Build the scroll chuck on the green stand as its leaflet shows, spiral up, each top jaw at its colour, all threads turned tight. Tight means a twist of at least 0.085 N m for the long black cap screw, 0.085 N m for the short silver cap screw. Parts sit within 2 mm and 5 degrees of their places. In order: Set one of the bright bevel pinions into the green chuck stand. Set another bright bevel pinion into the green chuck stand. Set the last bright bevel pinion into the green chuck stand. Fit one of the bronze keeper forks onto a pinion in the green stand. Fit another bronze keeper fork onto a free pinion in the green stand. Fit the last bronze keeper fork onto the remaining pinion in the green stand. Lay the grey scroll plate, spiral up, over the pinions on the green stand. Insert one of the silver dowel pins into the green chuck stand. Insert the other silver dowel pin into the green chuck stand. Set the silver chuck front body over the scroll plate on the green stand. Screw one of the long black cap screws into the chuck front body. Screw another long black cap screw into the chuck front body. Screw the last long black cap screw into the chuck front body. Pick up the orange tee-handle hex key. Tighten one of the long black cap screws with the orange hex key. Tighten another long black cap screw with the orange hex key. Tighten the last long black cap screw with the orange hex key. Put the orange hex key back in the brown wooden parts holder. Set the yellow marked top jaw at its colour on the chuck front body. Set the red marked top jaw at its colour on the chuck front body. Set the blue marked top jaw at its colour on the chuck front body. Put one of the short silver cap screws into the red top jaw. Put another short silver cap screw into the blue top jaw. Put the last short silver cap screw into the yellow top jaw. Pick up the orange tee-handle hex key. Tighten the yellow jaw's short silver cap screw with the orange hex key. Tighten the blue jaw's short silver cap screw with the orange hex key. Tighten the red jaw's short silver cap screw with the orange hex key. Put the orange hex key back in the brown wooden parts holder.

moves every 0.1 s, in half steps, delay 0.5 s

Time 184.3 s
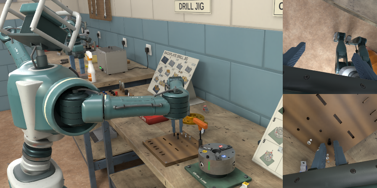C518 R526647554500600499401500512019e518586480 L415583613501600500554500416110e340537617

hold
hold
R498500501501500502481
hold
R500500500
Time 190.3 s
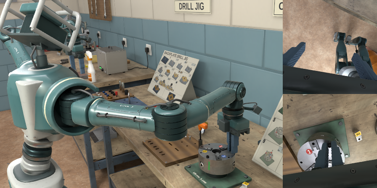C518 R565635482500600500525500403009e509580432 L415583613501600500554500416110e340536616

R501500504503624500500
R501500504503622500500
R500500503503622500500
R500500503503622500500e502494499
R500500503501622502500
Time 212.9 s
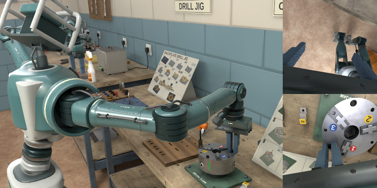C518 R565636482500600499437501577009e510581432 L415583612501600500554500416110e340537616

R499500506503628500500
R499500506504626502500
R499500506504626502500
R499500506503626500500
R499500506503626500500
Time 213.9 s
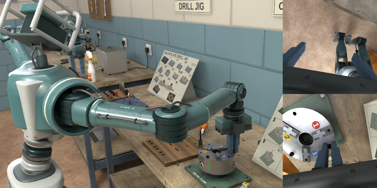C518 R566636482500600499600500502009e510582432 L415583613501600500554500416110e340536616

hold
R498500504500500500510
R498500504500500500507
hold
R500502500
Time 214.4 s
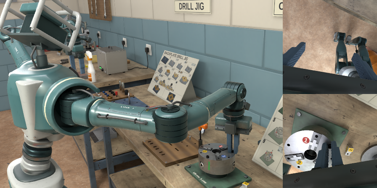C518 R566636482500600500585499448009e510581432 L415583613501600500554500416110e340536616

hold
hold
R500490500500500500504
R498476501500498500500
R492458513500480500500
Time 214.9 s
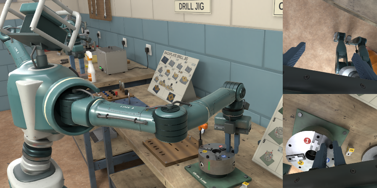C518 R565636483501600500585499448015e510581432 L415583613501600500554500416110e340536616

R484452529500458500500
R472456554500428500500
R462466571500402500500
R456470580499388498500e515484536
R456472583499386498500
R457476582499386498500
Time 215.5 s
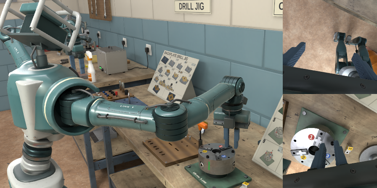C518 R564629485500600500592500460019e510579433 L415583613501600500554500416110e340536616

R457482582500386500500
R456488580500386500500
R455496581499384498500
R457500582499386498500
R457500582500386500500
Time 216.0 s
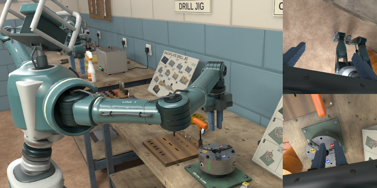C518 R553621505500600500585499552019e514576442 L415583613501600500554500416110e340536616

R457500582500386500500e508490560
R457502582500384500500e506492564
R457516582499384498500
R457536582500386500500
R459560580500388500500
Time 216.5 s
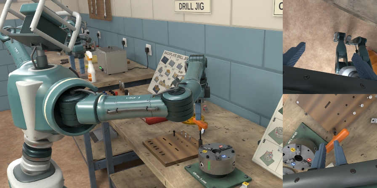C518 R542619527500600500500500600019e518576457 L415583613501600500554500416110e340536616

R459574578500390500500
R460576572500398500500
R468570562502412499500
R478562542502440499500
R489556523500468500500
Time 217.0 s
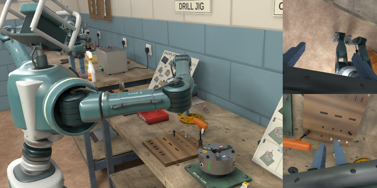C518 R531626548499600500414499551019e518578475 L415583613501600500554500416110e340536616

R497542510500488500500
R500526503
R500512500
hold
hold
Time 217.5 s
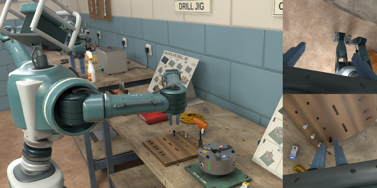C518 R523644561499600499401499488019e516586487 L415583613501600500554500416110e340536616

hold
R500506500
R501512502
R501516502
R501514502
R500508500
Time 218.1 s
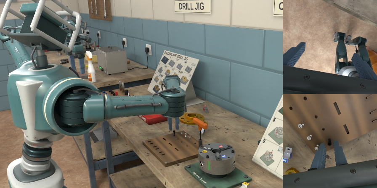C518 R523648562499600499401499487019e516588488 L415583613501600500554500416110e340536616

hold
hold
hold
R500500500502500499481
hold
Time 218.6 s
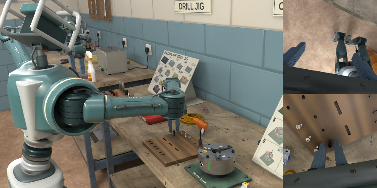C518 R523651562499600499401499487019e516589488 L415583613501600500554500416110e340536616

hold
hold
hold
hold
hold
hold
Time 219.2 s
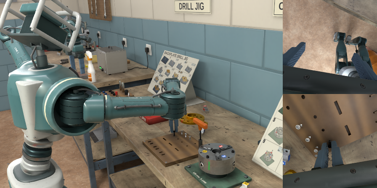C518 R523651562500600500401500487009e516589487 L415583613501600500554500416110e340536616

R500490500
R500476500
R502450499500498500500
R503430493498492501500
R511418470497472500500
R521416443499448498500
R531422419500426500500
R536432409500412500500
R540444401498404501500
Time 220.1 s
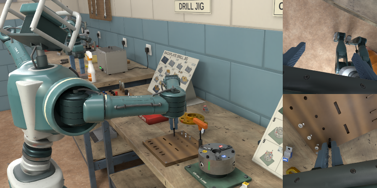C518 R524644562500600500401500486009e516585487 L415583613501600500554500416110e340536616

R542456397498398501500
R544474393498394501500
R546490389500392500500
R545498387500390500500e480500406
R545502390497390500500e476498414
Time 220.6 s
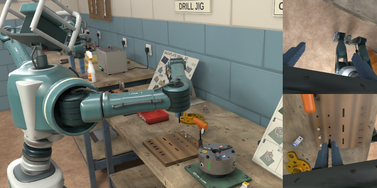C518 R530624544500600500425501434009e519576468 L415583613501600500554500416110e340536616

R540506398497398500500
R536512413497412500500
R526526440499440498500
R516538467500466500500
R505536487500484500500
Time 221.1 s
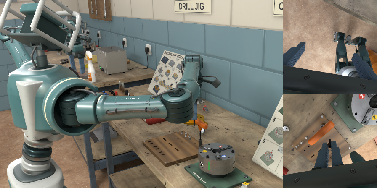C518 R542619516499600501510501401009e515576445 L415583613501600500554500416110e340536616

R502524496
R500512500
hold
hold
R498500501
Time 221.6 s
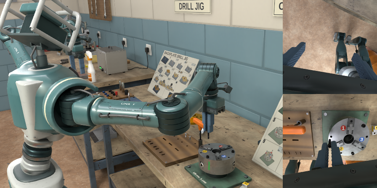C518 R549625499499600500562500422009e511579435 L415583613501600500554500416110e340536616

R498502501
R498504501
R501508502
R501512502
R500514500
hold
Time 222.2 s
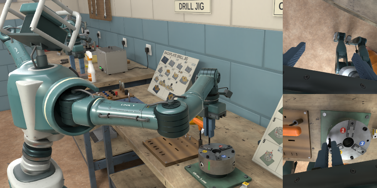C518 R549627499499600500563500422009e511579435 L415583613501600500554500416110e340536616

hold
hold
R500506500
R500512500
R500520500
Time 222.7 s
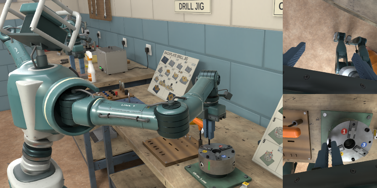C518 R549630499499600500563500422009e511580435 L415583613501600500554500416110e340536616

R500524500
R500522500
R500514500
R498506501501500502500
hold
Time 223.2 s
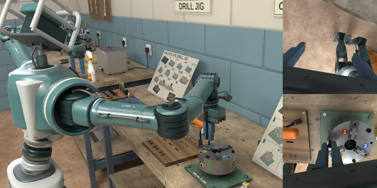C518 R549632499499600500563500422009e511581435 L415583613501600500554500416110e340536616

hold
R498504501501548502500
R497504502501596502500
R497504502501620502500
R498504501501622502500e501498502
R498504501501624502500
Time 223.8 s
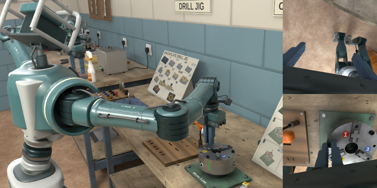C518 R549635499500600500563500422009e511582435 L415583613501600500554500416110e340536616

R498504501501624502500
R498504501501622502500
R497504500501622502500
R497504500501622502500
R497504500501624502500e500498500
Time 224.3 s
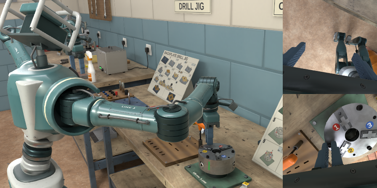C518 R549635499500600500482500402009e511582435 L415583613501600500554500416110e340536616

R497504500501624502500
R497504500501622502500
R494504499501622502500
R494504499501624502500
R494504499502624503500e501500502
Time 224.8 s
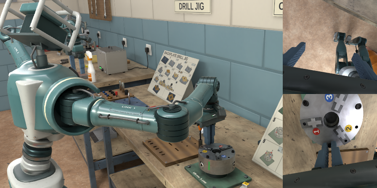C518 R549635499501600500405500470009e511582435 L415583613501600500554500416110e340536616

R494504499501622504500
R494504499501622504500
R494504499501622504500
R494504502502622503500e501500502
R494504502501624502500
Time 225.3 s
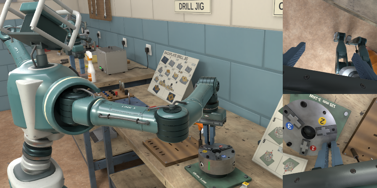C518 R549635499502600500429501571009e511582434 L415583613501600500554500416110e340536616

R494504502501624502500
R494504502502622503500
R494504502502622503500
R494504502502622503500e502498503
R495504503502622503500
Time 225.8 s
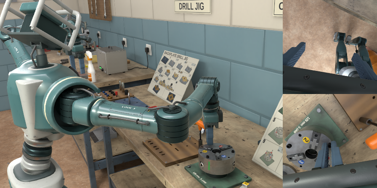C518 R549635499501600500530500595009e511582435 L415583613501600500554500416110e340536616

R495504503502616503500
R495504503502574503500
R497504502501530502500
hold
hold
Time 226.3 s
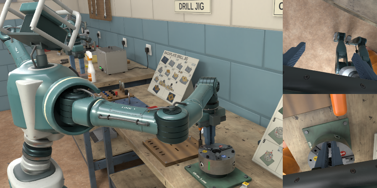C518 R549635499501600500598499518009e511583435 L415583613501600500554500416110e340536616

R497504502500500503510
R497504502500500503507
hold
hold
R500500500502492499500
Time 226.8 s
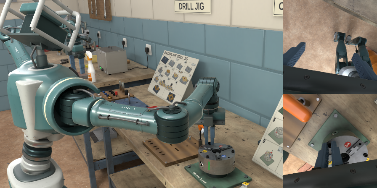C518 R549635499501600500597499474009e511583434 L415583613501600500554500416110e340536616

R500500500500450500500
R500500500500404500500
R498500501500380500500
R500500500499376498500e501494502
R500498500499374498500
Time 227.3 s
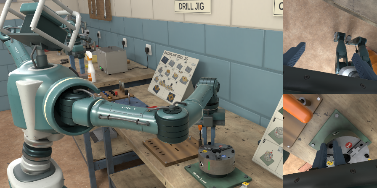C518 R549636499500600500597500474016e511583435 L415583613501600500554500416110e340536616

R501498502499374498500
R500502500500374500500
R500502500500374500500
R500500500499374498500
R500498500499376498500e501494502
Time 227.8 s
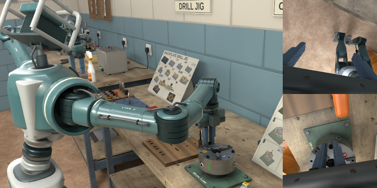C518 R549636499500600500581500559016e511582435 L415583613501600500554500416110e340536616

R500500500499374498500
R500500500500374500500
R500502500500374500500
R500500500500374500500
R500500500499374498500
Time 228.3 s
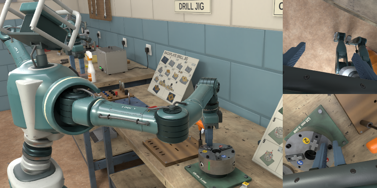C518 R549636499500600500482500598016e511583435 L415583613501600500554500416110e340536616

R500500500499376498500e501496502
R500500500499374498500
R500500500500374500500
R500500500500374500500
R500500500499376498500
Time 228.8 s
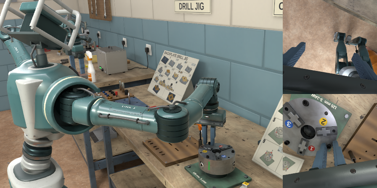C518 R549636499500600500403500526016e511583435 L415583613501600500554500416110e340536616

R500500500499376498500
R500500500497374500500e502490499
R500500500497374500500
R502498499499374498500
R500498500500374500500
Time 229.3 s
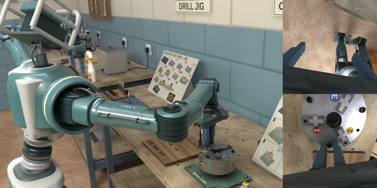C518 R549636499500600500435500424016e511582435 L415583613501600500554500416110e340536616

R499500498500382500500
R500500500500424500500
hold
hold
hold
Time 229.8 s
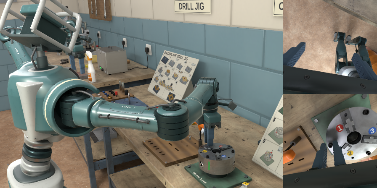C518 R549635499500600500540500408016e511581434 L415583613501600500554500416110e340537616

R500500500498500501485
hold
hold
hold
hold
hold
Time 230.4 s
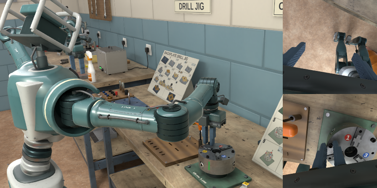C518 R549635499500600500575500434016e511582435 L415583613501600500554500416110e340537616

R497500502502526499500
R497500502502574499500
R497500502501610502500
R497500502501624502500e500494500
R497500502501626502500
R498500501503628500500
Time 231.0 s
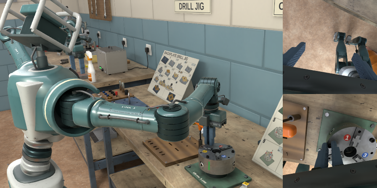C518 R549635499500600499575500433009e511582435 L415583613501600500554500416110e340537616

R498500501503628500500
R498500501501628502500
R497500500501626502500
R497500500501626502500
R497500500501626502500
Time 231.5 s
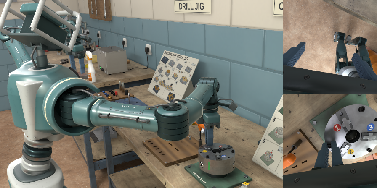C518 R549635499500600499486499401009e511581435 L415583613501600500554500416110e340536616

R497500500501626502500e500498500
R497500500501626502500
R496500501501628502500
R494500499501626502500
R494500499501626502500
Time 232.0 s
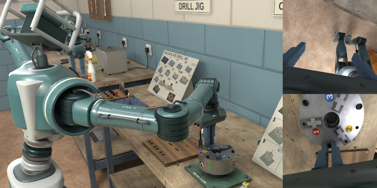C518 R549636499500600500405500470009e511583435 L415583613501600500554500416110e340536616

R494500499501626502500e501498502
R494500499501626502500
R496500501502626503500
R496500501502626503500
R496500501501626502500
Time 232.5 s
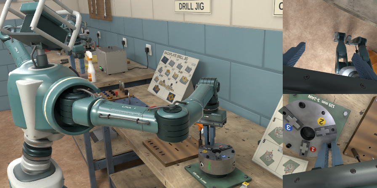C518 R549636499501600500431501573009e511583435 L415583613501600500554500416110e340536616

R496500501501626502500e502498503
R496500501501626502500
R496500501502626503500
R496500501502626503500
R496500501501626502500e501498502
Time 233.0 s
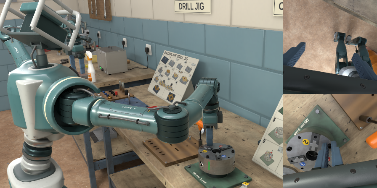C518 R549636499501600500536500593009e511583435 L415583613501600500554500416110e340536616

R496500501501600502500
R496500501501552502500
R496500501501516502500
hold
hold
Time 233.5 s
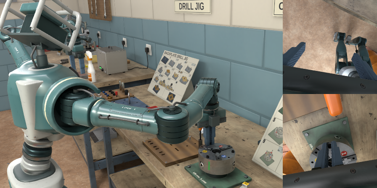C518 R549636499501600500600499509009e511583435 L415583613501600500554500416110e340536616

R496500501500500503510
R496500501500500503506
hold
hold
R500500500500472500500
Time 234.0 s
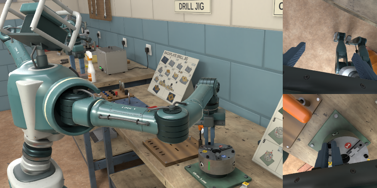C518 R549636499501600500597499475009e511583435 L415583613501600500554500416110e340536616

R500500500500426500500
R500500500499390498500
R500500500499376498500
R500500500500374500500
R500500500500374500500e501496502
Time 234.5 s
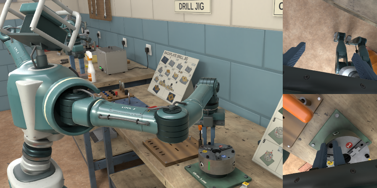C518 R549636499500600500597500476015e511583435 L415583613501600500554500416110e340536616

R500500500499374498500
R501500502499374498500
R500502500500376500500
R500500500500374500500e500496500
R500500500499374498500
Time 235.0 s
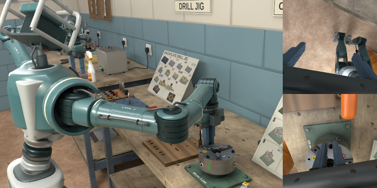C518 R549636499500600500573501568015e511583435 L415583613501600500554500416110e340536616

R500500500499374498500
R500502500500376500500
R500500500500376500500
R500498500499374498500
R500498500499374498500e500492497
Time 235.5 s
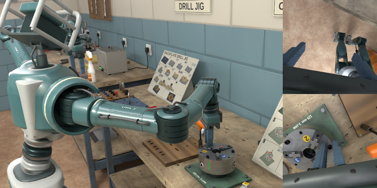C518 R549636499500600500470500595015e511582435 L415583613501600500554500416110e340536616

R500500500500374500500
R500500500500374500500
R500500500499374498500
R500500500499376498500
R500500500497374500500
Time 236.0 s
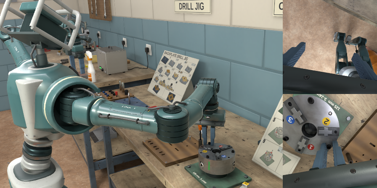C518 R549636499500600500401500515015e511582435 L415583613501600500554500416110e340536616

R500500500497374500500e500492500
R500500500500376500500
R500498500500376500500
R500502500499374498500
R500500500499374498500
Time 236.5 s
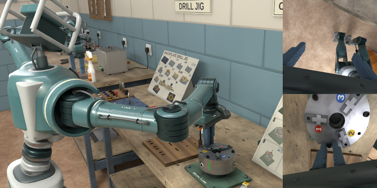C518 R549636499500600500444500417015e511582435 L415583613501600500554500416110e340537616

R500500500500400500500
R502500499500450500500
hold
R500500500
hold
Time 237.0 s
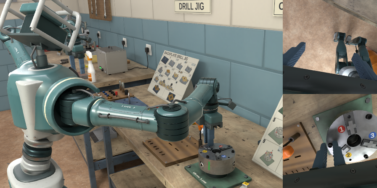C518 R549636499500600500550500413015e511582434 L415583613501600500554500416110e340536616

R500500500500500500485
R500500500
hold
hold
R497500502500526500500
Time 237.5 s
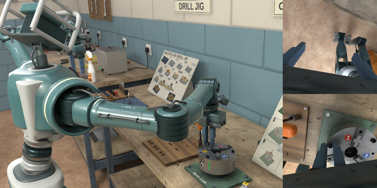C518 R549636499500600500576500435015e511582434 L415583613501600500554500416110e340536616

R497500502500574500500
R497500502501610502500
R497500502501624502500e501496502
R497500502501626502500
R498500501501628502500
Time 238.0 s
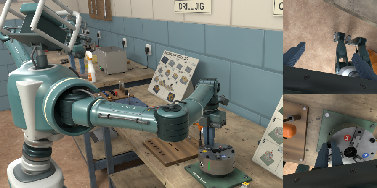C518 R549636499500600500571500430009e511582434 L415583613501600500554500416110e340536616

R498500501501628502500
R498500501501626502500
R497500500503624500500
R497500500503626500500e500498500
R497500500501626502500
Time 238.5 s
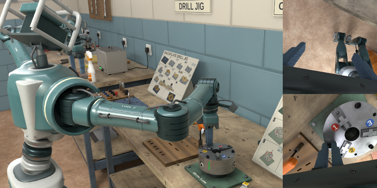C518 R549636499500600499475499403009e511582435 L415583613501600500554500416110e340536616

R497500500501626502500
R497500500501624502500
R496500501501624502500
R494500499501626502500e501498502
R494500499501626502500
